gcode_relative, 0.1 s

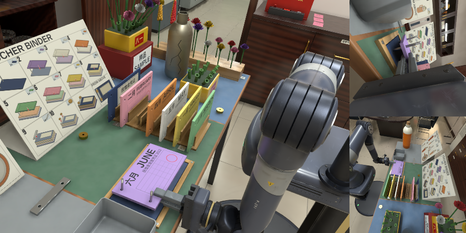R 325 331 36, 100 2 -4, 4 0 100, 7. Base. Camera 158 784 621, 26 -77 -58, -91 -40 11

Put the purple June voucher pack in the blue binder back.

G91 G1 X-0.7 Y-0.7 Z-0.7 A0.0 B0.0 C0.0 S0.0
